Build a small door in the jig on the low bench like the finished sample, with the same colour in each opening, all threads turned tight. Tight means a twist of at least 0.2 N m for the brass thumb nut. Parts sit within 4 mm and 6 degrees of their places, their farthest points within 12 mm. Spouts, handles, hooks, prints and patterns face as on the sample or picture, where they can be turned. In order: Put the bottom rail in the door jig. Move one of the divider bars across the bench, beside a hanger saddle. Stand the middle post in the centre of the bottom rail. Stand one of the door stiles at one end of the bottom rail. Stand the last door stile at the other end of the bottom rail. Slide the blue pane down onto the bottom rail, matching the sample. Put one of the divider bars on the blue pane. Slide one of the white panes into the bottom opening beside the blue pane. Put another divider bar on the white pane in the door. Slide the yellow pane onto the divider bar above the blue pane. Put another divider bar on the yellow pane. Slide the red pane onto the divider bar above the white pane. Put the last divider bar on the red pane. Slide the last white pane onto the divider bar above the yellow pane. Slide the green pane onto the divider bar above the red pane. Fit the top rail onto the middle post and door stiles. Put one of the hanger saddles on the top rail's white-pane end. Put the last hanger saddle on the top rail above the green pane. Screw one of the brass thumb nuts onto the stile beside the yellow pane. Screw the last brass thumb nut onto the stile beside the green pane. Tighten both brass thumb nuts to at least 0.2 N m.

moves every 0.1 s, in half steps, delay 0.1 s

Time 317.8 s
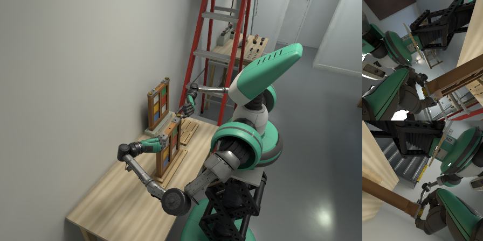C538 R510707527422525442560501420019t515524624i515571625m506544566r490541558l478540553e614691575 L484708470523525594403499523019t515476624i515428626m507456566r490458557l478459551e508696376

R500498500500498500500t500500501i500498500m500500506l501499504 L500500500500498500500m499500506r500502507l501501506
R498498501500486500500r500500504l501499504e474520492 L502500499500488500500i500501500r500501505e515508484
R495500504500472500500r500500502 L504500498500478500500l500501504e531516472
R494500505500466500500m500500501e434536478 L505500497500474500500m500500502r500500502l500500502e537518467
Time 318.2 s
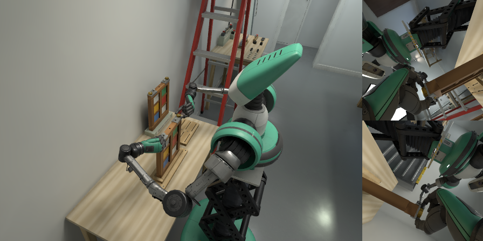C538 R510707527427525437566501425019t515523625i515570625m506543573r490540565l479539558e612693574 L484708470517525595402499518019t515477624i515429626m506457573r490460564l479460558e509697374

R495498503500466500500r500500501l500500501e431534475 L505498497500472500500l500500501e540516468
R495500503500466500500 L504498498500472500500e541516470
R495498503500468500500 L504498498500474500500e539516475
R496498502500480500500 L504500498502484499500
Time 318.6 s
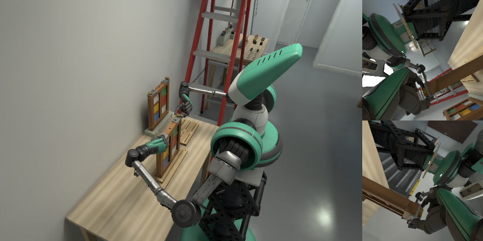C538 R510707528448525418584501446018t515523625i515570625m506543574r490540566l478539560e594699569 L484708470495525597400499495019t515477624i515429625m506457574r490460566l478461559e519701366

hold
hold
Rt500504500i499498500 Lt500499500i500502500
Rt500506500i499496500 Lt500496500i500505500
Ri500495500
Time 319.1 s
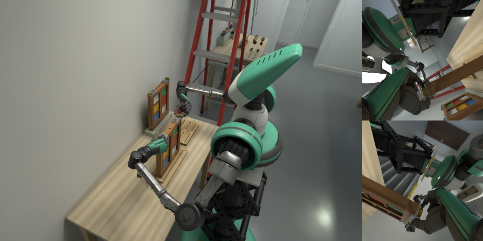C538 R510707528450525417586501449018t515524625i515570625m506543574r490540566l478539560e592699569 L484708470493525597400499493019t515477624i515430625m506457574r490460566l478461559e521702366

Rt500505500i500495500 Li500505500
Rt500505500i501495500 Lt500497501i500501500
Rt501508498i501492498
Rt502525491i504476491m500500498r500500498l501500498 Lt500497501i500499500
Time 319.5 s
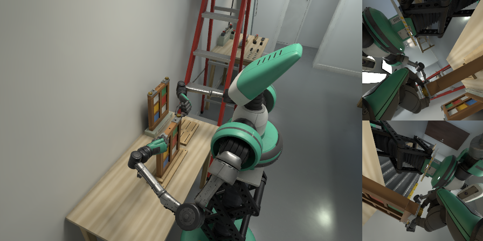C538 R510707528450525417586501449011t515529625i515566626m507543574r490540566l478539560e592699569 L484708470493525597400499493013t515473624i515433626m506457574r490460566l478461559e521702366

Rt505539480i507462480m500500497r500500497 Lt500495500
Rt506543477i509460477m500500497l501500497 Lt501491498i501509498m500500499
Rt506543476i509458476m500500497r500500497l501500497 Lt503475491i504526491m500500497r500500498l501500498
Rt506542477m500500497r500500497 Lt505462481i507540480r500500497
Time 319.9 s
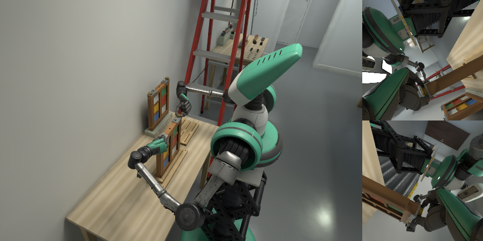C538 R510707528450525417586501449007t515532624i515565625m507543571r490540563l479539557e592699569 L484708470493525597400499493010t515470625i515433626m506457574r490460566l478461559e521702366

Rm500500497l501500498 Lt505458477i508542476m500500497l501500497
Rm500500497r500500497l500500498 L500500500500502500500i508543475m500500497r500500497
L498500501500514500500m500500497r500500497l501500498
Rt505540478m500500497r500501497l500500498 L496498502500528500500m500500497l500500498
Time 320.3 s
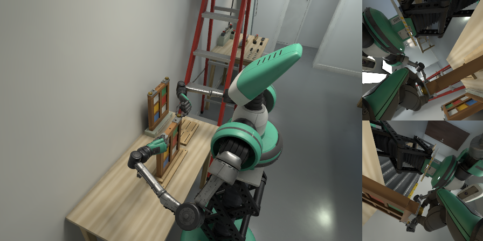C538 R510707527450525417586501449007t515533624i515566625m507544567r490540560l479539554e592699569 L484708470494525597400499494007t515467624i515434625m506457570r490460562l479461556e520702366

R500500500 L494498501499534503500t506461479i509545475m500500497r500500497l500500498
L493498503498536501500
Ri509456475m500501498r500501498l500501499 L495498503500536500500t505462479m500500497r500499497l500499498
L496498502500532500500
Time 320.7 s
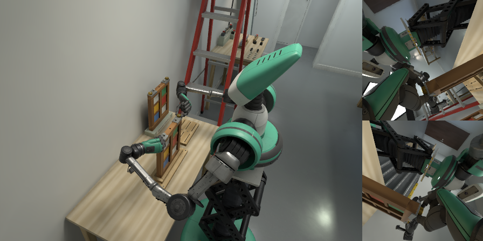C538 R510707528450525417586501449007t515533624i515566625m507544565r490541558l479539553e592699569 L483708470519525595402499520007t516466624i515433625m506457567r490460559l479461554e513703376

L498498501500520500500
Lm500499498r499499498l500499498
Rm500501499r499501499l500501499
hold
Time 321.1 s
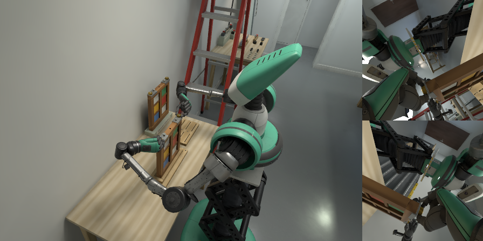C538 R510707527450525417586501449007t515533624i515566625m507545563r490542556l478540552e592699569 L483708470530525592405499531007t515466624i515433625m506456564r490459556l478459551e508703384

R502500499500502500500 L502498499498498501500m500499499r500498499l500499499
R504500498500514500500 L502500499500492500500
R505500497500528500500 L504500498500486500500
R507500497500534500500e563508503 L504498498500488500500
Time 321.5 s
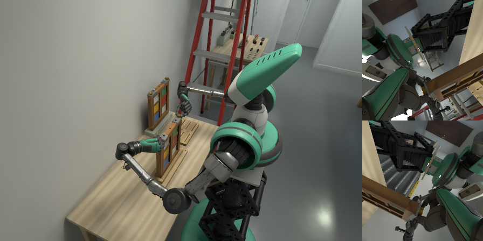C538 R510707527442525423580500440008t515533624i515566625m507545562r490542556l478541551e598699570 L483708470524525594403499526007t515466624i515433625m506455563r490457556l478458551e510703381

R506500495500534500500e564514496
R505500496500536500500e564510496
R503500496500534500500
R503500496500520500500e538504495
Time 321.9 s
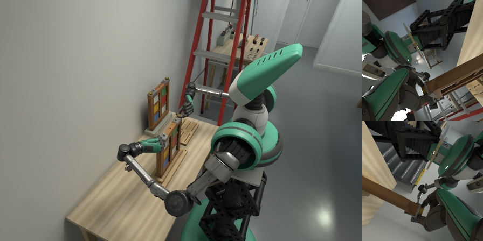C538 R510707527424525440562500422008t515533624i515566625m507545562r490542556l478541551e612700569 L483708470522525594403499523007t515466624i515433625m506455563r490457556l478458550e510703380

R502500499
hold
hold
Rt505531486i507465484l500501500 Lt503470487i506536484
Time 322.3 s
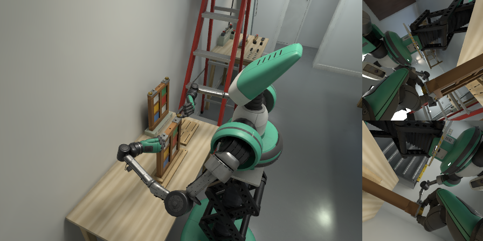C538 R510707527422525442560500420008t514533624i515566625m507545562r490542556l478541551e613701569 L483708470523525594403499524007t515466624i515433625m506455563r490457556l478458550e510703380

Rt502511497i502487497l500501500 Lt501489497i502513497
Rt500499500i500501500l500499500 Lt500501500i500499500
Ri500502500l500499500 Li499498500
Rt500499500i500502500 Lt500500499i500497500
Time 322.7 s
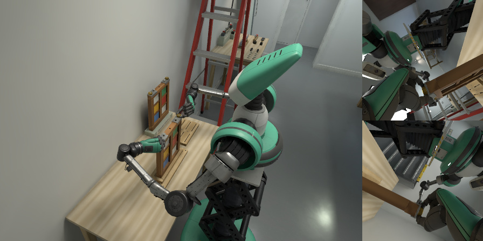C538 R510707527422525442560500420011t514531624i515567625m507545562r490542556l478541551e613701569 L483707470522525594403499523011t515469624i516432626m506455563r490457556l478458550e510703380

Rt500499500i500502500 Lt500501499i500498500
Rt500494500i500505500m500499502r500499502l501500501 Lt500506500i500495500m500501502r500501501l500501501
Rt500492500m500499505l502498503 L502500499t500509500i500496500m500501505r500501502l501503503
Rt500494500i500502500m500499506r500498506l501499505 Lt500507501i500499500m500500506r500502506l500501504
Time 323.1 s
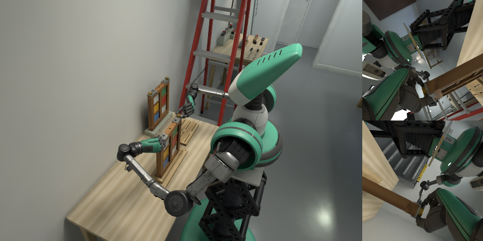C538 R510707527422525442560500420016t514527624i515571625m507545563r490542557l478541551e613701569 L483707470522525594403499523016t515472624i515428626m506455564r490458556l478458551e510703380

Rt501497500i501499500m500500506r500499504l501499503 Lt500503501i500502500m500500506r500501504l501502504
R500498500500498500500t501500500i501497500m499500506l500500502 L500500500500498500500i500503500m500500506r500503505l501501505
R498500501500486500500i500498500m499499505r501499503l500501503 L502500499500488500500t500499500m500501505r500502504l501501504
R497500504500472500500m500499504l500500503 L504500498500478500500l500500504e521496461
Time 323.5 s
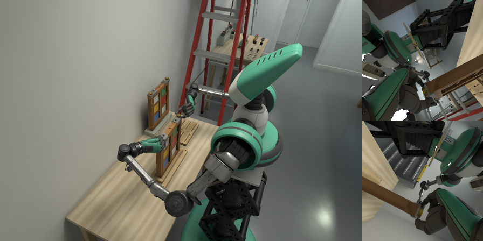C538 R510707527424525441561501421020t515523624i516571625m506544571r490541561l478539555e613701569 L484708470521525595402499522020t515477625i515429626m506456571r490460562l479461557e511703380

R495500504500466500500m500500502r500499503 L504500498500474500500r500500502l500500502
R495500503500466500500r500500502 L505500497500472500500m500500501
R495500503500466500500l501500501 L506498499500472500500r500499501
R495498503500468500500r500501501l501500501 L506498499502474499500r500499501
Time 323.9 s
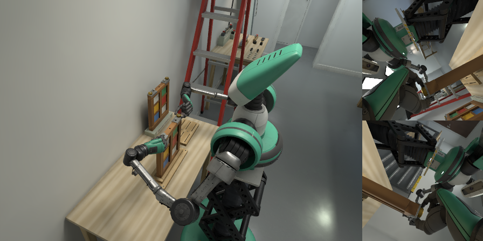C538 R510707527440524424579500439019t515523624i515571625m506544574r490539565l478539558e600702568 L484708470502525597400499502019t515476624i515429626m506457574r490461565l478461559e516702371

R496498502502480499500r500501501 L503498501502484499500r500499501
L500500500
L500500500
Rt500502500i500497500 Lt500497500i500503500
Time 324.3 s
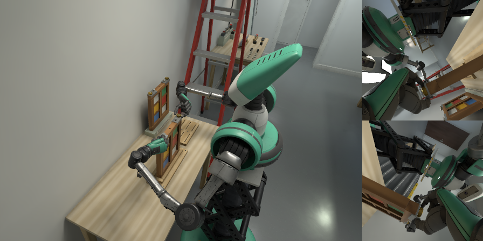C538 R510707527450525417586500449019t515523624i515571625m506544574r490540566l479539559e591702566 L484708470492525597400499492019t515476624i515429626m506457574r490460566l479461559e521702366

Rt500504500i500495500 Lt500495500i500505500
Rt500504500i500494500 Li500506500
Rt500504500i500494500 Lt500496500i500506500
Rt500504500i500494500 Lt500496500i500501500
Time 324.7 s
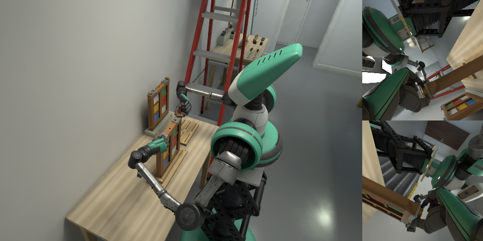C538 R510707527450525417586500449013t515527624i515566626m506544574r490540566l479539559e591702566 L484708470493525597400499493012t515472624i515433626m506457574r490460566l479461559e521702366

Rt499500500i500498500 Lt500493498i501509497
Rt502516495i503483494m500500499r500500499l500500499 Lt502476491i504525490m500500498r500500498l500499498
Rt504533487i506468485m500500497r500500497l500500497 Lt504463482i507539480m500500497r500500497l501500497
Rt506543478i509459476 L499500498500502500500t505458478i508542476m500500497l501499497
Rm500500497r500500497 L496500497500514500500m500500497r500500497l501499498
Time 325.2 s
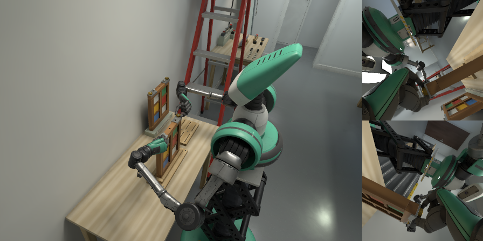C538 R510707527450525417586500448010t515529624i516563625m506544573r490540565l479539558e592702566 L484708471493525597400499493009t515469624i516435625m506456572r490460564l479461558e521702366

Rt506543478i509459476m500500497r500500497l501501498 L495500498500528500500t505461479m500500497r500500497l501500498
Rm500500497l501501498 L493500499498534501500t505462480m500500497l500500498
Rt505541479m500500497r500500497l501501498 L492498497498536501500i509544475m500500497r500500497l500500498
Ri509458475m500500497r499500497l500500498 L494498496500536500500
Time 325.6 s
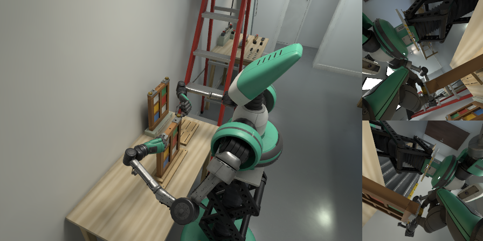C538 R510707527450525417586500449008t515530624i515564625m506544569r491540561l479540555e591702566 L484708471512525596401499512007t516467623i515434625m507456568r490460561l479460555e513703376

L495500498500532500500m500500497r500499497l500499498
Rm500500497r500501498l500500498 L497498499500520500500e476490529
Lt505463481m500500497l500499498
Rm500500497r500501498l500501498 Lm500499498r499499499
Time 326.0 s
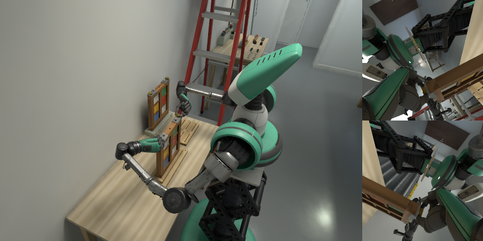C538 R510707528450525417586500449008t515530624i515564625m506544566r490540558l479540553e591702566 L483708470529525592405500530007t516467623i515434625m507456566r490459558l479459553e508702383

hold
R502500499500502500500
R504500498500514500500m500501499r500502499 L501500497500492500500m500499499r500499499l500499499
R505500497500528500500 L504500498500486500500
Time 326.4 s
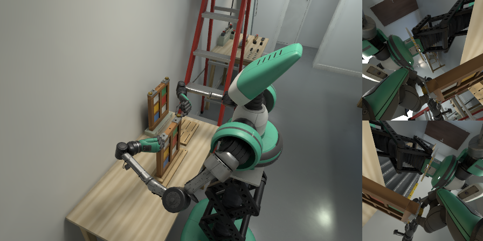C538 R510707527450525417585500448008t515530624i515564625m506544563r490541556l478541551e592702566 L483707470529525592405499530007t516467623i515434625m507455564r490459557l478459552e508702383

R506500495501534502500 L504498498500490500500
R506498495501534502500e567496510 L503498496500496500500
R505500496500534500500e567492510 L499500498
R503500496498532501500
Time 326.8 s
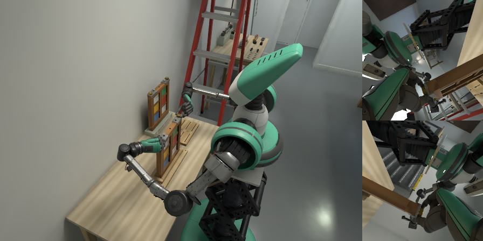C538 R510707527430525433569501428009t515530624i515564625m506545562r490543556l478541551e608702569 L484708470523525594403499524008t515467623i515434625m507455563r490458556l478458551e510702379

R502498499498520501500
R502498499500508500500
hold
hold
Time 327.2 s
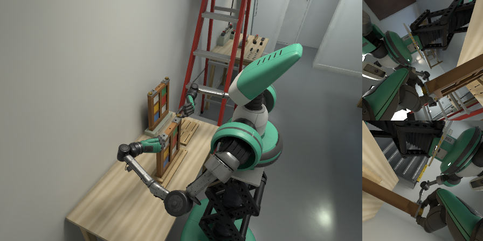C538 R510707527422525442560501420009t515531624i515564625m506545562r490543556l478541551e613701569 L484708470523525594403499524008t515467623i515434625m507455563r490458556l478458551e510702379

Rt504532486i506466484 Lt503471487i507535484r500499500
Rt501512497i502488497 Lt501490497i502513497
Rt500499500i500501500 Lt500501500i500499500r500501500
Rt500499500 Lt500501500i500498500r500501500
R500500500t500499500i500502500 Lt500501500i500498500
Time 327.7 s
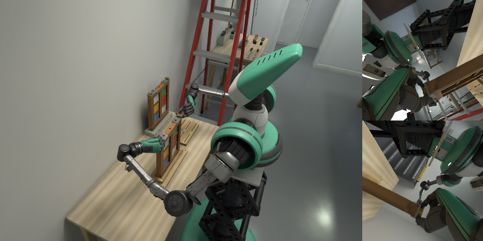C538 R510707527422525442560501420012t515528624i515566626m506545562r490543556l478541551e613701569 L483708470523525594403499523011t515470624i515432626m507455563r490458556l478458551e510702379

Rt500498500i500501500 Lt500501500i500498500
Rt500494500i500505500m500499502r500499501l500499501 Lt500505500i500496500m500501502r500500501l500501501
Ri500505500m500499506r500499502l501498503 Lt500507500m500501505r500501504l501503503
Rt500496500i500503499r500498506l500498505 Li500499500m500501506l500501504
Rt500499500m500500506r500499504 Lt500503501i500502500m500500506r500501507l501502504
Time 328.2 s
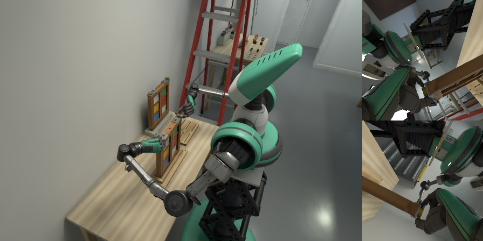C538 R510707527422525442560501420018t515524624i515570626m506544565r490542557l478540552e613701569 L483708470523525594403499523017t515474624i515428626m507456565r490459557l478459552e510702379

R500500500500498500500i500499500m500500506r500497504 L500498500500498500500m500500506l500501505
R499500503500486500500t500501500m500500505r500498503l501500502 L503498501500488500500m500500502r500500504
R497498504500472500500m500500502r500499503 L506500499500478500500m499500502r500500502l500500503
R495500503500466500500m500500502l501500502 L505500497500474500500m499500502r500500502
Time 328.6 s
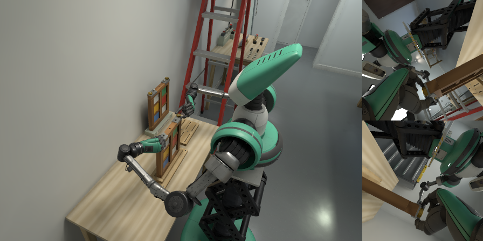C538 R510707527425525439563501422019t515523624i515571625m506544572r491539562l478539556e611702569 L483707470519525595402499520019t515477625i515430626m507456572r490460564l478461558e511702378

R495500503500464500500r500500502l500500502 L504500498500472500500l501500501
R495500503500466500500r500500502 L504500500500472500500m500500502
R495498503500468500500l500500502 L506500499500474500500e530490459
R496498502502480499500r499501501l500500501 L504498498502484499500
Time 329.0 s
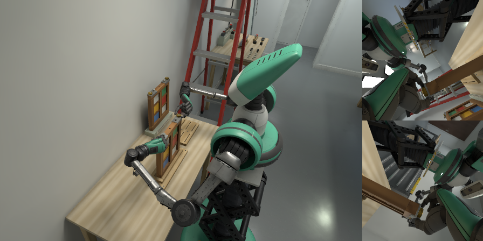C538 R510707527445524420583501444019t515523624i515571626m507544574r491539565l479539559e593702566 L484708470497525597400499497019t515477625i515430626m506456573r490460566l479461559e519702366

L502498499
hold
R501500502500500500500t500502500i499497500 Lt500496500i500504500
Rt500504500i500495500 L500500500t500494500i500506500
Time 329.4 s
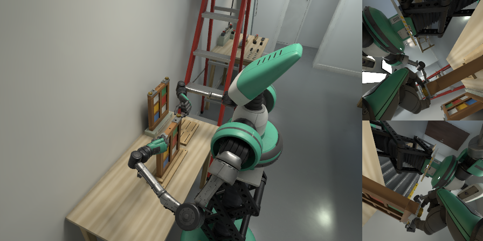C538 R510707527450525417586501449019t515523624i515571626m507544574r490540566l479539560e591702566 L484707470492525597400499492019t515477625i515430626m506456574r490460566l479461559e520701365

Ri500494500 Li500506500
Rt500504500i500494500 Lt500495500i500506500
Rt500503500i500494500 Lt500499499i500503499
Rt500506499i501492498 Lt502482495i503518494m500500499r500500499l500500499
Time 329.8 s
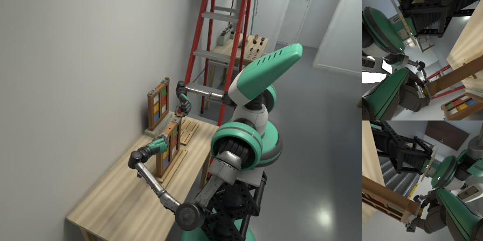C538 R510707528450525417586501449013t515527624i515566626m507544574r490540566l479539560e591702566 L484708470493525597400499493012t515472625i515434626m506456574r490460566l479461559e520701365

Rt502523492i504476490m500500497r500501498l500500498 Lt504466486i507533485m500500497r500500497l500500498
R499500498t505538483i508463480r500500497l501500497 Lt506456477i509542476l501500497
Rt506542478i509460476m500500497 L499500498500502500500m500500497r500500497
Rt506543478i509460476m500500497r500500497l501501497 L497500499498514501500i509542476m500500497r500500497l501499497
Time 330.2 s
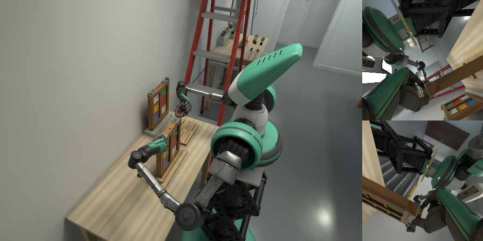C538 R510707528450525417586501449009t515529624i515562625m507544572r490540563l479539557e591702566 L484708470493525597400499493008t515469624i515436625m506456571r490460563l479461557e520701366

Rt505542478m500500497r500500497 L496500500498528501500t505459478i509543475m500500497r500500497
Rt505541479i509459476m500500497l501500498 L494500501500536500500t505460479m500500497r500500497l500500498
Rm500500497r500500497l500500498 L494500501500536500500m500500497r500500497l500500498
R499500498 L496500500500536500500
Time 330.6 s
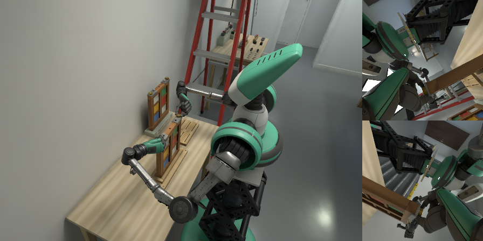C538 R510707528450525417586501449008t515531624i515563625m507544568r490540561l479540555e591702566 L483707470512525596401499513008t516468623i515434626m506456568r491460560l479460554e515702373

Rm500500497r500501497l500500498 L496500500500534500500m500500497r500499497l500499498
L496500497498520501500
Rm500500497r500501498l500501498 Li509545474m500500497
L499500494500502500500t504462480m500499498r499499499l500499499
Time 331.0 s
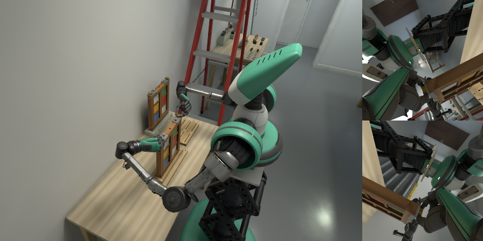C538 R510707528450525417586501449007t515531623i515563625m507544565r490541558l479540553e591702566 L484707471529525592405499531007t516467623i515434626m506456565r491459557l479460552e508702383

hold
Rm500501499r500501499l500501499
Lt505462480r500498499
R498500496500504500500 L497500495500498500500
R500500496500516500500r500502499 L499500494500490500500
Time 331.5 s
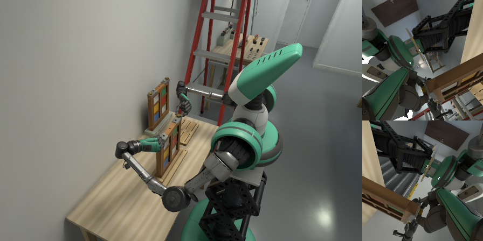C538 R510707528450525417586501449008t515531623i515563625m507545563r490542556l478541551e591702566 L484707471530525592405499531007t515467623i515434625m506455563r490458556l478459551e508702384

R504500494500528500500e556500511 L501500493500484500500e515496466
R506500493500534500500 L503500492500488500500
R505500491500536500500
R501500493500536500500
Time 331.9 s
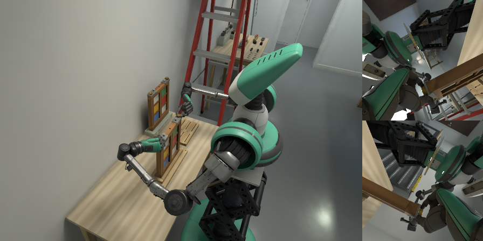C538 R510707527434525429574501432008t515531623i515563625m507545563r490543556l478542551e601702568 L484707471523525594403499524007t515467623i515435625m506455563r490457556l478459551e510702380

R499500494500532500500
R500500496500520500500
R498500496
hold
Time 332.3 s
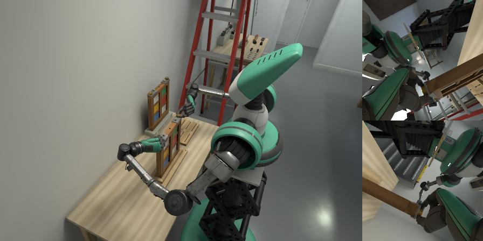C538 R511707527423525442560501420008t515531623i515563625m507545563r490543556l478542551e613701569 L484707471523525594403499524007t515467623i515435625m506455563r490457556l478459551e510702380

hold
Rt504529488i506469486 Lt503472488i506533485
Rt501509497i502490497 Lt501491497i502510497
Rt500499500i500501500 Lt500501500i500499500
Rt500499500i500502500 Li500498500
Rt500499500i500502500 Lt500500499i500498500
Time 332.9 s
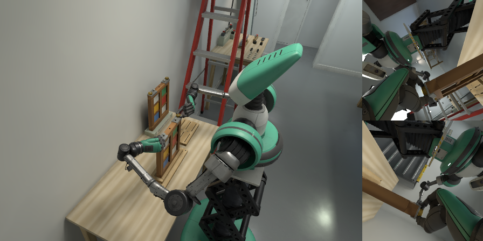C538 R510707527423525442560501420011t514529624i515565625m507545563r490543556l478542551e613701569 L484708471523525594403499524011t515470624i515434625m506455563r490457556l478459551e510702379

Rt500499500i500501500 Lt500500499i500498500
R499498498t500494500i500505500m500499502r500499502l500499501 Lt500506500i500495500m500501502r500501502l500501501
Rt501493500i500505500m500499506r500498504l500499504 Lt500507501i500495500m500501506r500502504l500501503
Rt501495501r500496505l500499503 Li500497500r500503505l500501503
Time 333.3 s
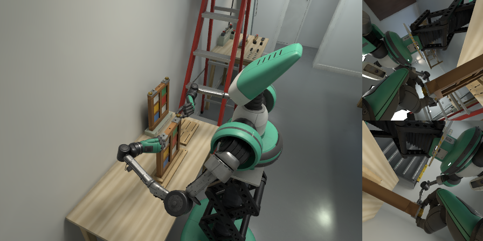C538 R510707527422525442560501420014t514527624i515568625m507545563r490543556l478541551e613701568 L483708470523525594403499524014t515472623i515431625m506455563r490457556l478459551e510702379

Rt501499501i500501500m499500506r500498506l501499505 Lt500502501i500501500m500500506r500501506l501501505
R500500500500496500500i500499500m499500506 L500498500500498500500m500500506l500500504
R498500501500484500500t500501500r500501503l500500503 L502498499500488500500t500499500r500500504l500500503
R497500504500472500500m500500502r500500502l500500502 L504500498500480500500l500500502
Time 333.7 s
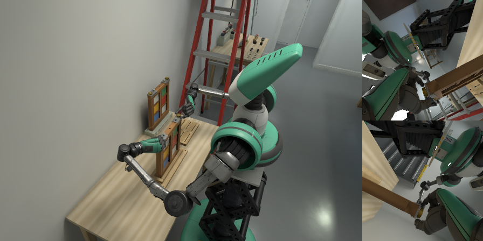C538 R510707527423525441561501421020t515523625i515571625m506544571r490540563l478540556e612701568 L483707470522525594403499523020t515478625i515429625m506456571r490459563l479460556e510702379

R495500504500466500500m500500501r500500502l500500502 L504500498500476500500r500500502
R495500503500466500500m500500501r500500502 L504500498500478500500m500500501l500500501
R495498503500466500500 L504500498500488500500r500500501l500500501
R495498503502468499500l501499501e440490495
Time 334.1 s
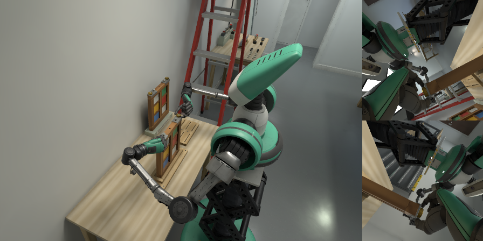C538 R510707527439524425577500437019t515523624i515571625m506543573r490540565l478540559e600703567 L484708470507525597400499507019t515477625i515429625m506456574r490459565l478460558e515702372

R496500502502482499500
Ll501501501
hold
R502498499500500500500t500503500i500496500 Lt500496500i500504500
